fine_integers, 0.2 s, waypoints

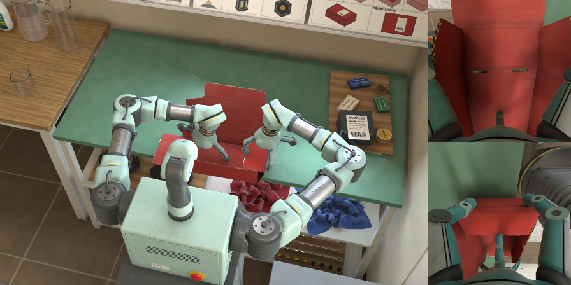R 481 -145 78, 1 12 -99, -87 49 5, 95, tips 0 -54 146, 51 22 147, -50 28 146. L 478 93 25, 3 25 -97, 85 50 15, 142, tips 0 109 127, 92 -53 131, -95 -54 129. Base. Camera -618 -270 1553, 59 16 -79, 25 -97 -1
48067,-14477,7829,-15517,26455,1471,9505,0,-5371,14647,5111,2198,14693,-4996,2790,14622,47812,9315,2536,-14856,-26271,-3599,14210,0,10886,12697,9217,-5293,13117,-9530,-5408,12902,0,0,0

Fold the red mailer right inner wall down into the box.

47751,-14464,5716,-15038,25491,2342,9141,0,-4631,14608,4347,2143,14596,-4245,2448,14628,47730,9129,1870,-14907,-26018,-3593,14210,0,10826,12770,9475,-5421,12955,-9517,-5479,12821,-4,1,3
